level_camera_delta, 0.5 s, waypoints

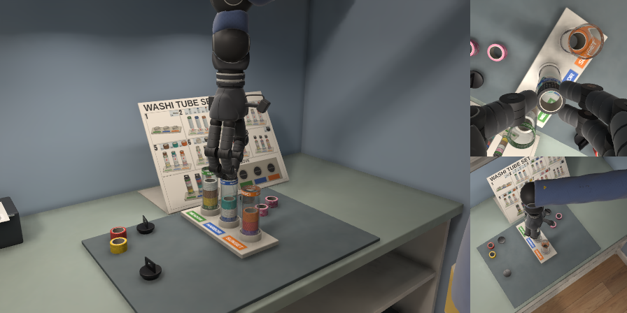R -9 282 843, 0 100 0, -42 0 -91, 23, tips 0 -24 176, 15 21 177, -15 22 178. Base. Camera 442, 0 29 96, 100 -1 0

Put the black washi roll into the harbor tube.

R500503500500500500486t500505499i500499500m500494498 B500500500
